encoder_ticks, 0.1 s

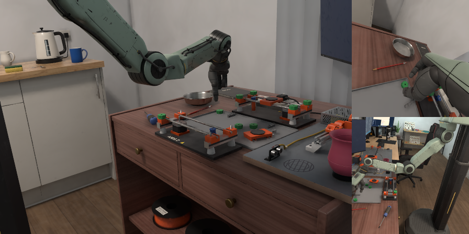R joints -11 37 67 23 -75 -39, 745 222 89, -1 -1 -100, 64 77 -1, 21, tips 19 28 148, 20 84 150, 8 52 90, -13 48 79. Torso joints 605. Base. Camera -92 -809 412, 50 81 -30, 84 -54 -6
1922,2466,2815,2307,1190,1603,21,19,28,148,20,84,150,8,52,90,-13,48,79,605,0,0,2048

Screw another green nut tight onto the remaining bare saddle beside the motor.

1931,2521,2685,2349,1240,1513,21,19,27,148,20,84,150,8,52,89,-13,48,80,605,0,0,2048
